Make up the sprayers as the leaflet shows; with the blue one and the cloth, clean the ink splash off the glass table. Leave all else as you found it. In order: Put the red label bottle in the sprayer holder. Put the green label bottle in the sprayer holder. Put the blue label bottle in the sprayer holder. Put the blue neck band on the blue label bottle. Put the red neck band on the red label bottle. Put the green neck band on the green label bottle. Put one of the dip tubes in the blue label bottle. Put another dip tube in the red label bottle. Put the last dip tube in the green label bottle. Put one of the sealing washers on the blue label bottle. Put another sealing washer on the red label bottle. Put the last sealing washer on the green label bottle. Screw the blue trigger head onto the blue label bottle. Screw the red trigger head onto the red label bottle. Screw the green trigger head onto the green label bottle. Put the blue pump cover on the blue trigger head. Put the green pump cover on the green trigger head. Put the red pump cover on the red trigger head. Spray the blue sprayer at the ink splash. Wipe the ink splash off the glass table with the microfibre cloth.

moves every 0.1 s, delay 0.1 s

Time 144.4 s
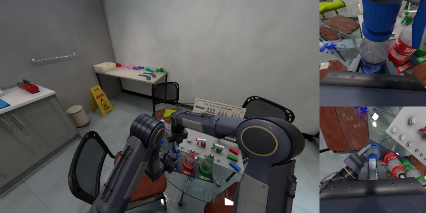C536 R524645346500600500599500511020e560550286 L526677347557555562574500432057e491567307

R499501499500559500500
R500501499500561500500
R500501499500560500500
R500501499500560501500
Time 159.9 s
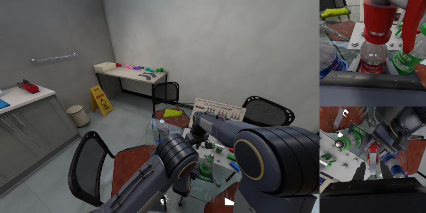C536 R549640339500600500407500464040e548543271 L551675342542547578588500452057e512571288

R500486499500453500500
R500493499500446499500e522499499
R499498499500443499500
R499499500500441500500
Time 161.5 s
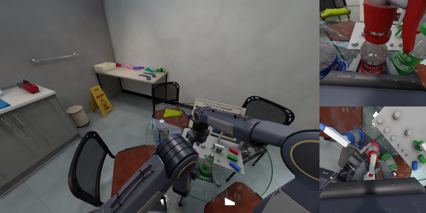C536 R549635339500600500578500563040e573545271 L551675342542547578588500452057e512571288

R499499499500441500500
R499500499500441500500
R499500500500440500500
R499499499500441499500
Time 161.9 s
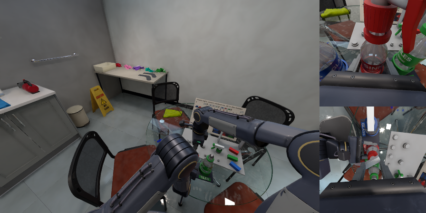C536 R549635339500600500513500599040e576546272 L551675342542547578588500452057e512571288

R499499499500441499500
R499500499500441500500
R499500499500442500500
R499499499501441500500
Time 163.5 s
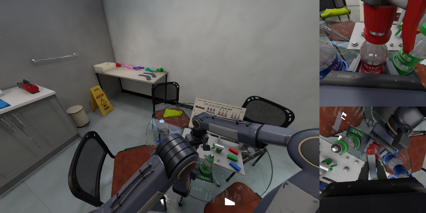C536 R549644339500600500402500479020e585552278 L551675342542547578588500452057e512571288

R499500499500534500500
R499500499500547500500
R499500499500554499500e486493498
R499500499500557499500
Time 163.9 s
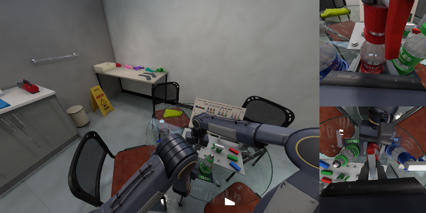C536 R549644339500600500410499543020e581550277 L551675342542547578588501452057e512571288

R499500499500556500500
R500500499500556500500
R500500499500557500500
R499500499500556500500
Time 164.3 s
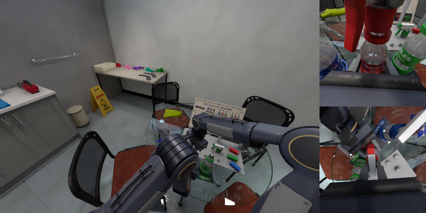C536 R549645339500600501470499595020e577548276 L551675342542547578588501452057e512571288

R499500499500557500500
R499500499500557500500
R499500499499557500500
R499500499499556500500
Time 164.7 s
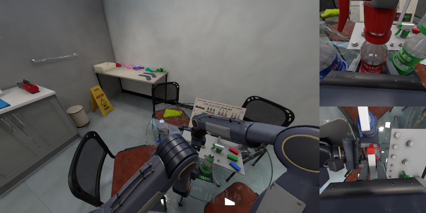C536 R549645339500600501551500586020e572546275 L551675342542547578588501452057e512571288

R499500499500556500500
R499500499500557500500
R499500499500557500500
R499500499500556500500
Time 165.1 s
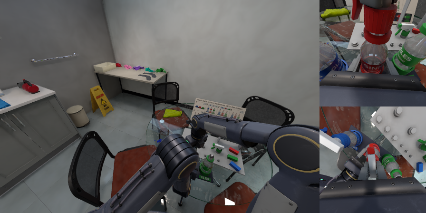C536 R549645339500600501598500521020e568545275 L551675342542547578588501452057e512571288

R499500499500557501500
R499500499500557501500
R499500499500557500500
R499500499500556500500e482498499
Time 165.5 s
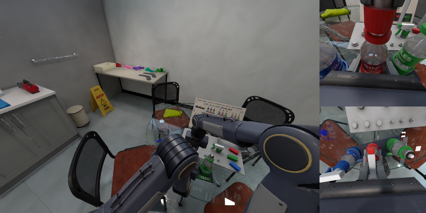C536 R549645339500600500581500442020e562544274 L551675342542547578588501452057e512571288

R499500499500557500500
R499500499500556500500
R499500499500556500500
R499500499500556500500
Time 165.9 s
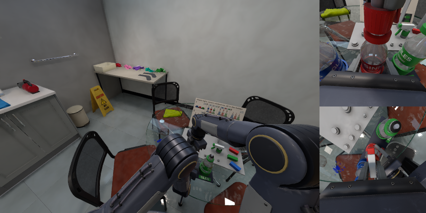C536 R549645339500600500512500401020e555543274 L551675342542547578588500452057e512571288

R499500499500557500500
R499500499500557500500
R499500499500556500500
R499500499500557500500
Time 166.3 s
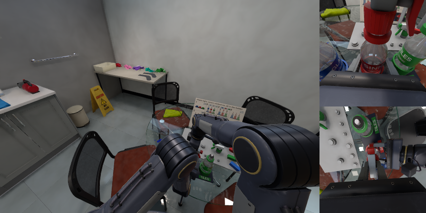C536 R549645339500600500442500418020e549544273 L551675342542547578588500452057e512571288

R499500499500551500500
R499500499500540500500
R499500499500527500500
hold
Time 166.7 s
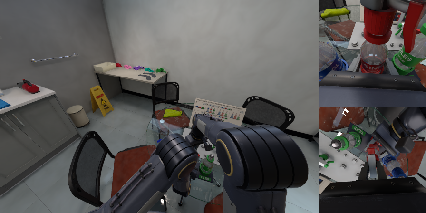C536 R549645339500600500403500476020e539545273 L551675342542547578588500452057e512571288

R499500499500503500500
hold
hold
R500500499500500500520
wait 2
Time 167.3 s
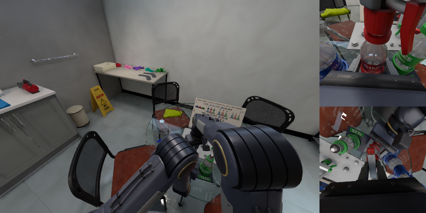C536 R549645339500600500402500478020e539545273 L551675342542547578588500452057e512571288

hold
hold
R499499499
R499493499501495499500
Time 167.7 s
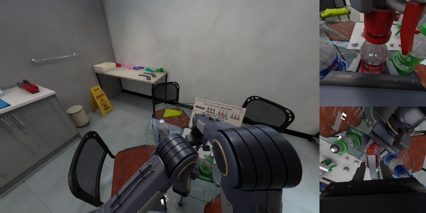C536 R549645339500600500402500478040e539545273 L551675342542547578588500452057e512571288

R499482499501485500500
R499476499500473500500
R500478499500462500500
R499485499500453499500
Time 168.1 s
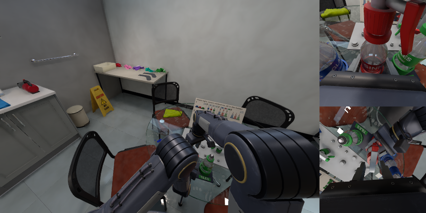C536 R549637339500600501416500445040e545542269 L551675342542547578588500452057e512571288

R499493500500447499500
R499498500500444500500
R500499499500443500500
R500499498500443500500
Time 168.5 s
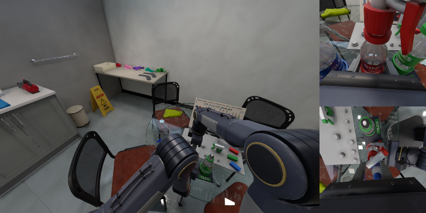C536 R549636339500600501482501402040e554542269 L551675342542547578588500452057e512571288

R499500498500444500500
R499500499500443500500
R499499500500443499500
R499499500500443499500
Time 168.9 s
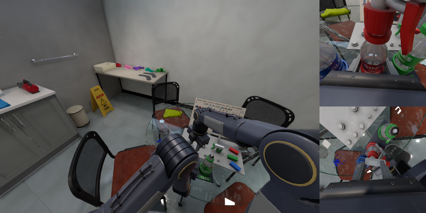C536 R549636339500600500561500420040e560542269 L551675342542547578588500452057e512571288

R499499499500443500500
R499504499500446500500
R499512499500448500500
R499518499500457500500
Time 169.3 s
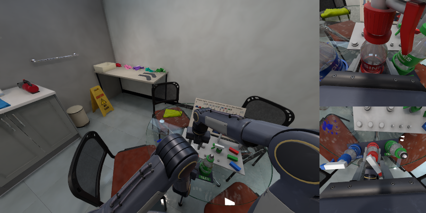C536 R549638339500600500599500489040e565543271 L551675342542547578588500452057e512571288

R499521499500468500500
R499517499500479500460
R499508499
R499501499501498500500
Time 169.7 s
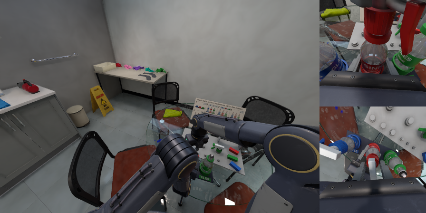C536 R549645339500600500598500522040e567545274 L551675342542547578588500452057e512571288

hold
R499499499
hold
hold
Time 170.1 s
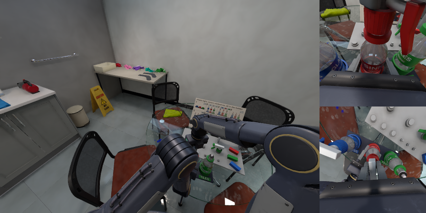C536 R549645339500600501598500522020e567545274 L551675342542547578588500452057e512571288

hold
R499499499500507500500
R499500499500518500500
R499500499500532500500e488499501
R499500499499544500500
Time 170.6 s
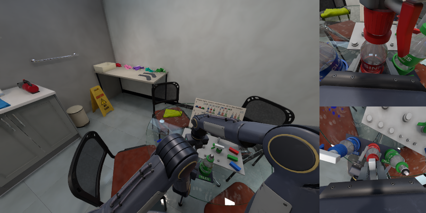C536 R549645339500600501600500496020e564544274 L551675342542547578588501452057e512571288

R499500499499551500500
R499500499500554500500
R499500499500554500500
R499500499500554500500
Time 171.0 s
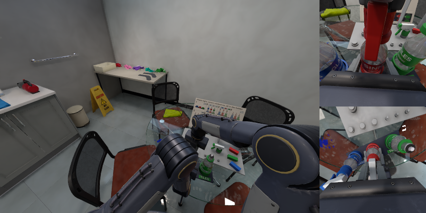C536 R549645339500600501569500428020e558544274 L551675342542547578588501452057e512571288

R499500499500555500500
R500500499500555500500
R500500499500549501500
R499500499500540500500
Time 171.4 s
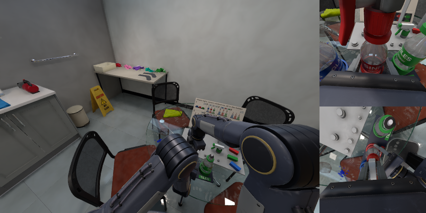C536 R549645339500600500499500400020e551543273 L551675342542547578588501452057e512571288

R499500499500531500500
R499500499500524500500
R500500499500520500500
R499499499500516500500
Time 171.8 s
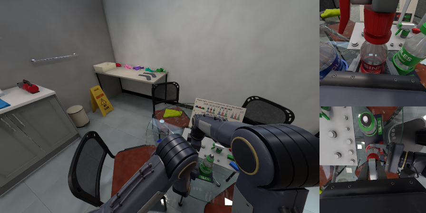C536 R549645339500600500461500408020e547544273 L551675342542547578588501452057e512571288

R499499499500511500500
hold
hold
R500500499500508500500
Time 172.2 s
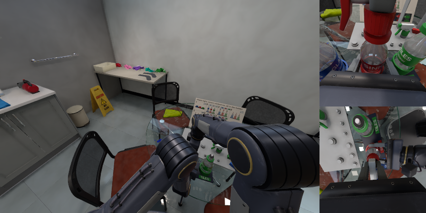C536 R549645339500600500453500412020e546544273 L551675342542547578588501452057e512571288

R500501499500516500500
R499501499500520500500
R499501499500521500500
R499501499500522500500
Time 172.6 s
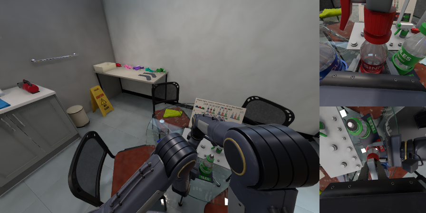C536 R549645339500600500437500423020e544544273 L551675342543547577587500451057e512571289

R499501499500523501500
R499501499500523501500
R500501499500518500500 L499499499501496500504
R500500499500513500500 L499499499500496500500
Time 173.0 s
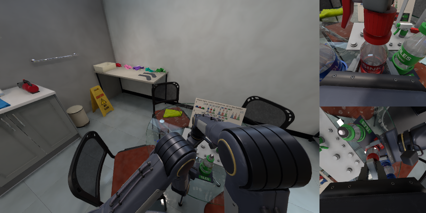C536 R549645339500600500420500440020e541544273 L551675342546547575585500448057e511571290

hold
hold
hold
hold
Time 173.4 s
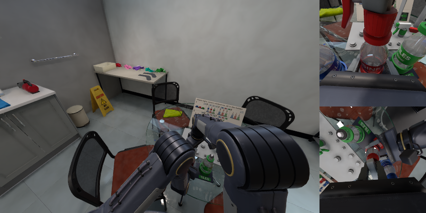C536 R549645339500600500418500442020e541544273 L551675342546547575585500448057e511570290

hold
L497499499501494500519
hold
hold
hold
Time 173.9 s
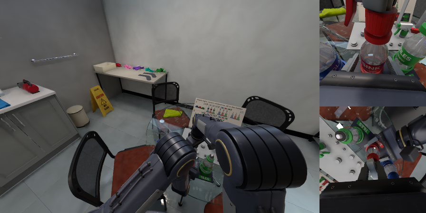C536 R549645339500600500415500448020e540545273 L551675342543547577587500451076e512571289

R499500499500496500500
R499500499500490500500
R499500499500483500500
R499500499501475500500
